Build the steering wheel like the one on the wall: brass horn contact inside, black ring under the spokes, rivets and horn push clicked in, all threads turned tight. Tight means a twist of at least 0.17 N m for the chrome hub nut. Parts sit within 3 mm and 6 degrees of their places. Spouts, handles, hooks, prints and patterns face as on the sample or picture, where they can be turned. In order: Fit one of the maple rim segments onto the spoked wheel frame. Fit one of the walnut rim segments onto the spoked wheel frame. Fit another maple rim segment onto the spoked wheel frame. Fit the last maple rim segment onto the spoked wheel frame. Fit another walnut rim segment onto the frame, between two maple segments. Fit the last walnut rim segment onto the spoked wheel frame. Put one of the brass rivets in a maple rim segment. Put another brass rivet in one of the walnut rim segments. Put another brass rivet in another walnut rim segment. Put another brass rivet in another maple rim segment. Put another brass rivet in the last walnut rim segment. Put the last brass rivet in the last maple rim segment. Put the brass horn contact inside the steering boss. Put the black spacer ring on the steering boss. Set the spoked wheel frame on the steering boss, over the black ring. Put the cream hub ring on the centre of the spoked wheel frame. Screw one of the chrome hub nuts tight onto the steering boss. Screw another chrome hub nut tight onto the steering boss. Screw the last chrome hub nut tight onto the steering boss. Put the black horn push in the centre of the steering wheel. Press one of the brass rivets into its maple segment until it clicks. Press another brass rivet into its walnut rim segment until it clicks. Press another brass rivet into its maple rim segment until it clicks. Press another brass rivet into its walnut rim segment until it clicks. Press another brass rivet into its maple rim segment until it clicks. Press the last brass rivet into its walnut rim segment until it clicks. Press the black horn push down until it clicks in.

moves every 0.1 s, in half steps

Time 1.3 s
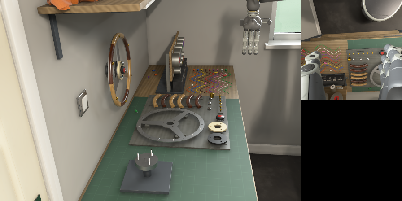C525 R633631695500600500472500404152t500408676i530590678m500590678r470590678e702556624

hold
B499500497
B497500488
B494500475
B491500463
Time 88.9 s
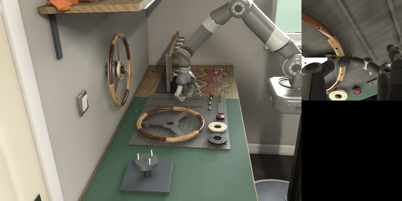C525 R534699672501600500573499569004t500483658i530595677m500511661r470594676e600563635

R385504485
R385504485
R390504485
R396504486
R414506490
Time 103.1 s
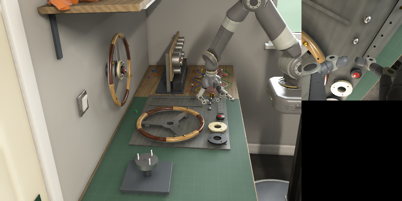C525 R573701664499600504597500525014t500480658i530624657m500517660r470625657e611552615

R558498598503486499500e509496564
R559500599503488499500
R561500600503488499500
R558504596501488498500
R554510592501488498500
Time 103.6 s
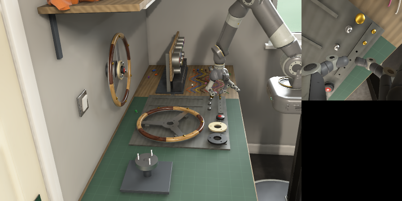C525 R590701691500600504593499537014t500480658i530624657m500517660r470625657e614552634

R544520572502490501500
R527528541
R511524519
R502510505501500498500
R500502500
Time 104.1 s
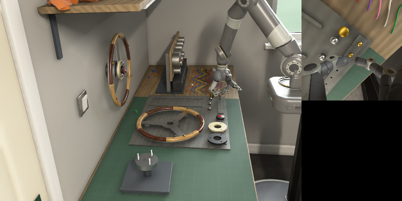C525 R595707699500600505592499540014t500480658i530624657m500517661r470625657e613555644

hold
hold
R500510500
R500522500502500501500
R500526500
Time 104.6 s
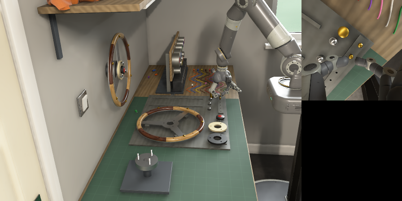C525 R595710699499600505592498540014t500480658i530624657m500517661r470625657e612556646

R501522498
hold
R500502500
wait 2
Rt500505500m500494500
hold
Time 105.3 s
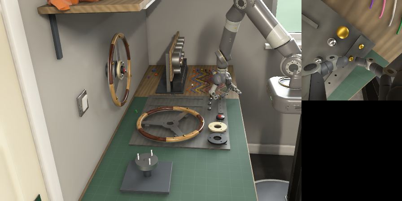C525 R595712699499600506592498540012t500481658i530624657m500516661r470625657e610558647

Rt500505500
Rt500504500m500494500
Rt500499499m500499499
Rt500501498i500498502m500495497r500499501
Rt500503497i500493506m500493495r500495504
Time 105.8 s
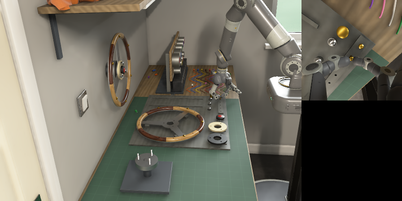C525 R595712699499600506592499540005t500484658i530624657m500512661r470625657e611558647

Rt500505497i500493506m500491495r500491508
Ri500492506m500492495
Rt500506497i500492506m500491495r500492506
Ri500492506r500492506
Ri500492505r500492506
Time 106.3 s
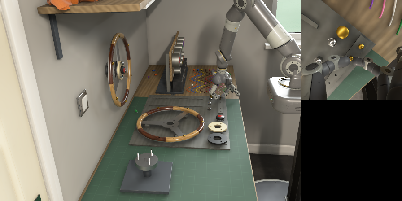C525 R595712699499600506592499540004t500484658i530613667m500511660r470613667e610558647

Ri500492505r500492505
R500492500i500492505r500496502
R500476500i500492505r500499501
R494458495i500493504r500496502
R484446486
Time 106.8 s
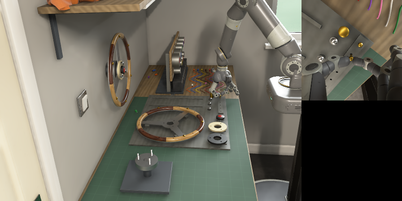C525 R594707699499600506592499540004t500484658i530601674m500511660r470606671e612555644

R465450466r500497501
R440466440i500498501r500497501
R421482425r500496502
R414494420r500495503
R415500418r500495502
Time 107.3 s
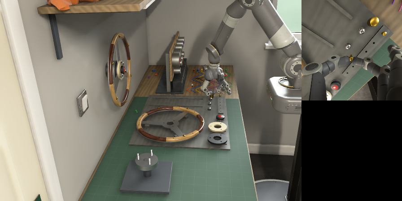C525 R577698683499600506592498540004t500484658i530598675m500511660r470599675e611552627

R415500418
R413500417
R412500419e479516455
R415502418
R415500418
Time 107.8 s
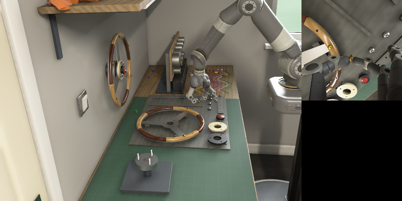C525 R553699660500600506592498540004t500484658i530598676m500511660r470595676e604557612

R413500417
R412500419
R414502420
R415502418
R415500418
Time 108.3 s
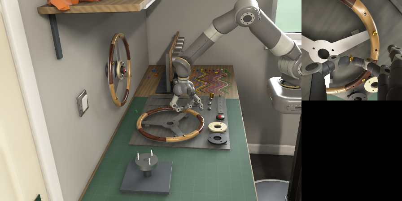C525 R529699637500600506592498540004t500484658i530598676m500511660r470595676e596566599

R415500418
R414502420
R412502419
R415502418
R415502418
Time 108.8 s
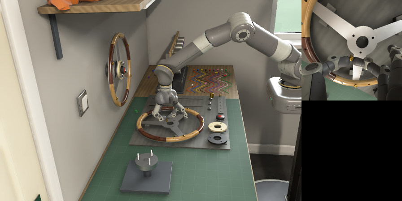C525 R505699613500600506592498540004t500484658i530598676m500511660r470595676e588580588

R416504420
R421506425
R434506438
R452506457
R473504478
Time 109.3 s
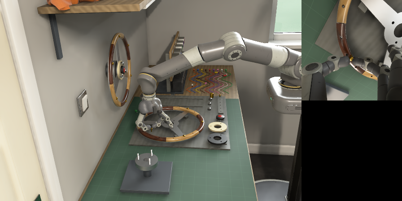C525 R486701595500600506592497540004t500484658i530598676m500511660r470595676e579599585

R490502493
R498500499
hold
hold
R500506500500500504500
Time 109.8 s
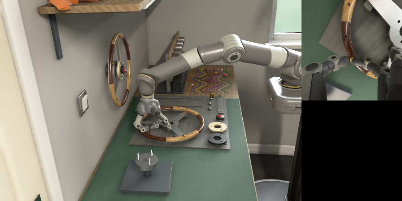C525 R485701594499600505592498540004t500484658i530598676m500511660r470595676e579600585

R502510501502500505500
R502512501
R500512500
R500514500
R500514500
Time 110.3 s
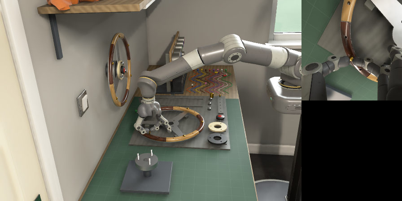C525 R485704594497600506592500540005t500484658i530598676m500511660r470595676e579600584

R500518500t500506496i500499500m500492496r500499500
R500522500500500500500
R500510500
Ri500498501
hold
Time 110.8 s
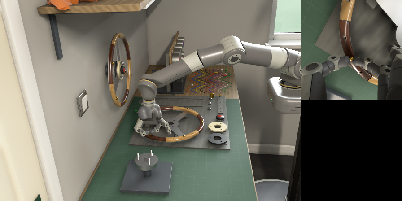C525 R485707594497600506592500540004t500484658i530596676m500512660r470594676e578602584

hold
hold
hold
R501500498
hold
hold
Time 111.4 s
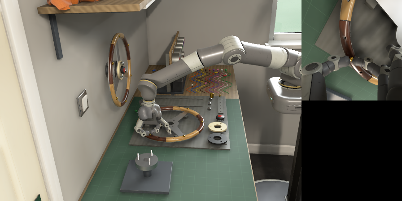C525 R485707593497600506592500540004t500484658i530595677m500512660r470594676e579601584

R500496500t500505497m500493497
R500494500t500502499m500498499
Rt500499500m500501500
Rt500497500m500502500
R500500500t500496500m500504500
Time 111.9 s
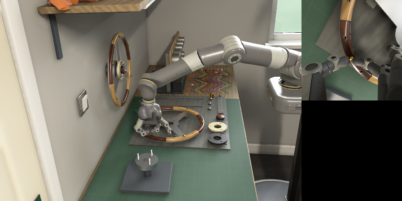C525 R485707593497600506592500540007t500483658i530595677m500513661r470594676e579601584

Ri500511494m500506500r500511495
Ri500517491r500517491
R502496501i500521487m500502500r500521488
R505480504500498500500i500516489r500518487
R510462511500494500500i500512491r500513490
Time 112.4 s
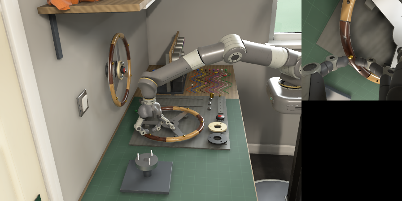C525 R485704594497600506591501541014t500480658i530617663m500517661r470618662e579600584

R535460539498484499500i500509493r500508493
R560468564495474496500r500505496
R575482580495468496500
R580494584496464494500i500501499
R583500586497462492500i500501499
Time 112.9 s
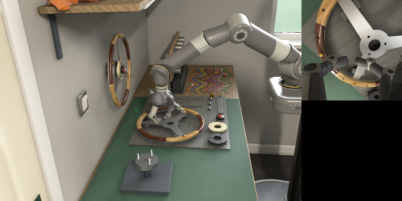C525 R504698613498600502576500565014t500480658i530624658m500517661r470625657e587580592

R582500588497464492500
R583500586496464494500i500502498e523450564
R582500588497464492500
R581502587499464493500
R581502585499464493500
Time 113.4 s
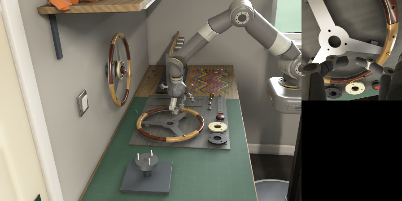C525 R526699637503600500548498588014t500480658i530623659m500517661r470625657e594566608

R581500585499464493500
R581500587500464491500
R581502585500462491500
R582504583500462491500
R581504585501464494500
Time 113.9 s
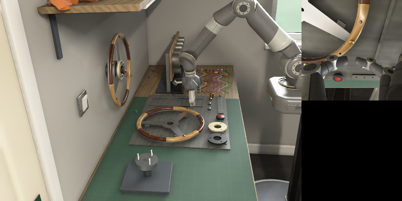C525 R549699661510600502513497599014t500480658i530623659m500517661r470625657e600560622

R581504585501464494500
R581504585503464493500
R580504584503464493500
R580504584503464493500
R581506585503464493500
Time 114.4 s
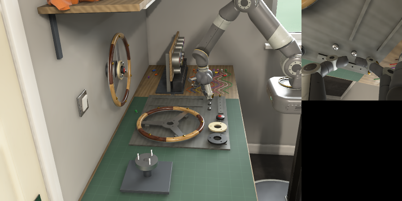C525 R572701685514599508477495597014t500480658i530623659m500517661r470625657e607556634

R582508583503464493500
R580510582505464494500
R578514579504466495500
R570516571504470495500
R552520553504478497500
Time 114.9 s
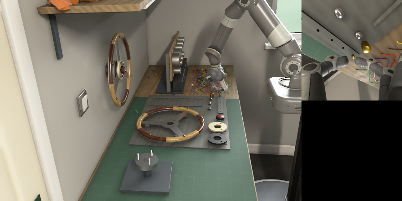C525 R593704706514598516448494585014t500480658i530623659m500517661r470625657e613556646

R531520532504486497500
R514512513
hold
R500500500
hold
hold
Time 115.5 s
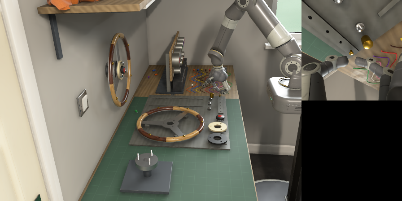C525 R596707709514597517444493583014t500480658i530623659m500517661r470625657e613557649

hold
hold
R499500502
R497500501500498500500
hold
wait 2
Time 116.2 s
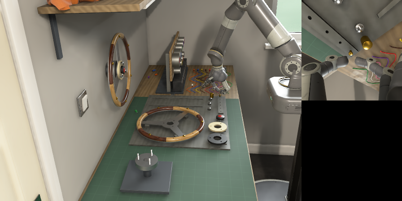C525 R596707709514597518443493582014t500480658i530623659m500517661r470625657e613557649

R502510501
R502522501
R502526501
R502520501
R500512500
